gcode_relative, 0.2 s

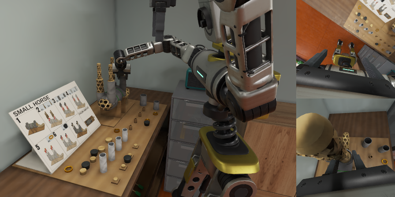R 423 -609 236, -3 -62 -79, -100 5 0, 40. L 274 56 582, 0 0 -100, 0 -100 0, 110. Base. Camera 333 674 648, -6 -92 -40, -100 5 3

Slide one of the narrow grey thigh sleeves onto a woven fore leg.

T1 G91 G1 X0.0 Y0.0 Z0.0 A0.0 B0.0 C0.0 S52.8
